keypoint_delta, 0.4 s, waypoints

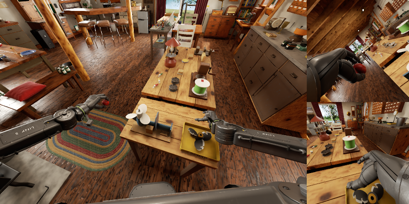R 275 502 340, -42 73 53, 78 -1 63, 42, tips 13 2 105, 13 76 105, 5 36 62, -9 33 56, -18 33 50. L -280 443 395, 24 79 56, -31 61 -73, 25, tips 13 -20 104, 20 -57 105, 4 -57 105, -8 -36 47, -18 -35 43. Base. Camera 715, 0 74 67, 100 1 0

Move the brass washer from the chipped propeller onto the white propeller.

R532550434504495515519496509t500500500i500500500m500501499r500500500l500500500 L500500500505491510495509489t502483495i498509497m500507498r500501500l500500500
